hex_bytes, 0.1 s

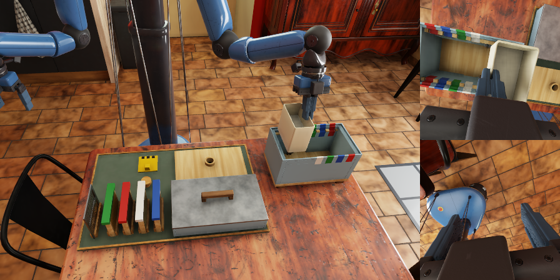R -665 641 802, 0 100 0, -100 0 8, 94. L 318 576 696, 4 94 -34, -99 0 -12, 3. Base. Camera 843, 2 70 71, 100 -2 0

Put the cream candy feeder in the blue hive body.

8008008008008008000007F2809841800800800FFF800800800
